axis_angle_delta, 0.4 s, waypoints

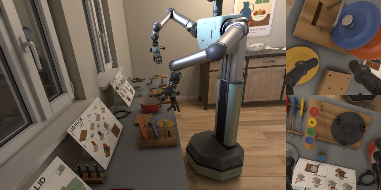R 440 -371 376, 0 0 -100, 0 100 0, 126, tips 0 -75 145, 23 74 147, 0 74 147, -23 74 147. L 599 231 173, 50 25 -83, 85 1 52, 49, tips 0 34 145, 23 -103 129, 0 -32 147, -23 -103 129. Base. Camera 936 1177 686, -19 -91 -37, -96 24 -11

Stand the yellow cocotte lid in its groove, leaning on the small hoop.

right position: 0.0 0.0 0.0
left position: -0.9 -3.2 -3.3; rotation: 0.73 0.21 -0.65 25.0; gripper: 4.9; thumb: 0.0 0.0 0.0; index: 0.0 0.0 0.0; middle: 0.0 0.0 -0.1; ring: 0.0 0.0 0.0
base: 0.0 0.0 0.0
